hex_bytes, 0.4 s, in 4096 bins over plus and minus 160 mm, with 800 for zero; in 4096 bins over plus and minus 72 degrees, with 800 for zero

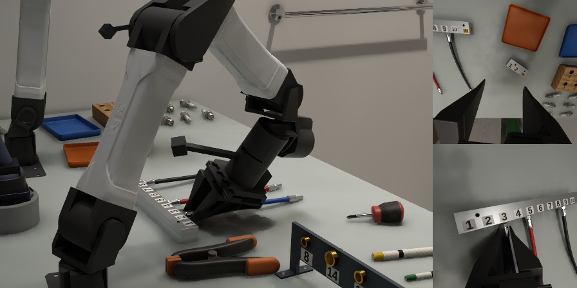R -33 460 1089, -49 85 19, -41 -41 81, 19. L -130 323 1420, -1 100 1, -34 -2 94, 75. Camera 1278, 1 30 95, 100 -2 0

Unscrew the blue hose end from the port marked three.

7FB8417FDBDD7B3962FD4800800800800800800000
